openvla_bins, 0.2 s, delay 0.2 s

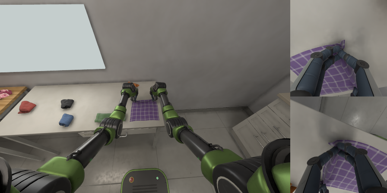R 85 26 998, 1 67 75, 50 64 -58, 0, tips 0 -9 146, 12 5 147, -12 5 147. L -103 35 989, -2 68 73, 44 -65 62, 0, tips 0 8 146, 12 -5 147, -12 1 146. Base. Head -3 49. Camera 1600, 0 -66 -75

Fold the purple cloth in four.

128 123 120 131 128 128 0 128 128 128 128 128 128 128 128 128 127 123 122 131 129 127 0 128 128 128 128 128 128 128 128 128 128 128 128 128 128
